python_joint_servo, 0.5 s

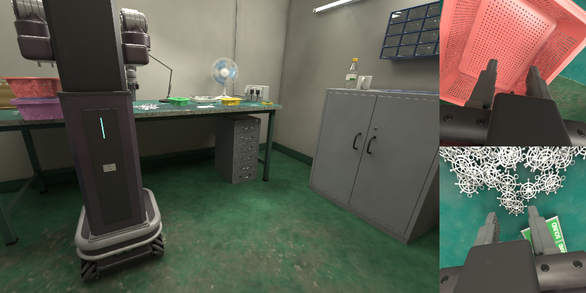R joints 0 71 14 62 5 38 102, 531 -174 799, -8 5 -100, -96 26 9, 42. L joints 12 11 18 129 0 22 -1, 326 244 1014, -1 0 -100, 20 -98 0, 42. Torso joints 776. Base. Camera -1108 -65 963, 84 -43 -32, -45 -89 2
right.servo_j([-0.007, 1.235, 0.245, 1.088, 0.083, 0.656, 1.772])
right.gripper.move(0.042)
left.servo_j([0.207, 0.197, 0.317, 2.247, -0.001, 0.390, -0.009])
left.gripper.move(0.042)
torso.move(0.776)
base.move(0.000, 0.000, 0.000)

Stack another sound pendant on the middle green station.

right.servo_j([0.008, 1.290, 0.235, 1.046, 0.075, 0.652, 2.130])
left.servo_j([0.207, 0.197, 0.317, 2.247, -0.002, 0.390, -0.008])
